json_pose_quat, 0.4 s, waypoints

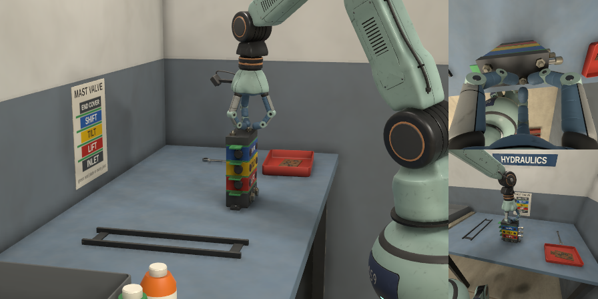R 232 -397 186, 1 -4 -100, -86 -51 1, 19, tips 0 -17 132, 15 8 133, -15 9 132. Base. Camera 583 1232 505, -17 -96 -22, -98 17 0
{"arm": {"position": [0.232, -0.397, 0.186], "rotation": [0.013, 0.868, -0.495, 0.016], "gripper": 0.019, "thumb": [0.000, -0.017, 0.132], "index": [0.015, 0.008, 0.133], "middle": [-0.015, 0.009, 0.132]}, "base": [0.000, 0.000, 0.000]}

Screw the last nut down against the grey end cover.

{"arm": {"rotation": [0.018, 0.998, -0.052, 0.008], "thumb": [0.000, -0.017, 0.133], "index": [0.015, 0.008, 0.132], "middle": [-0.015, 0.008, 0.132]}}
